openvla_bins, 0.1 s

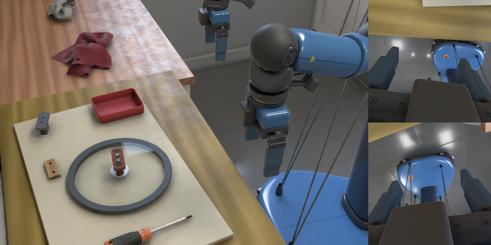R 87 -211 1318, 1 78 62, -23 -60 77, 94. L 146 55 893, 1 78 62, -23 -60 77, 94. Base. Camera 801, -1 -78 -62

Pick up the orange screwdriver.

128 128 128 128 128 128 255 128 128 128 128 128 128 255 134 129 132
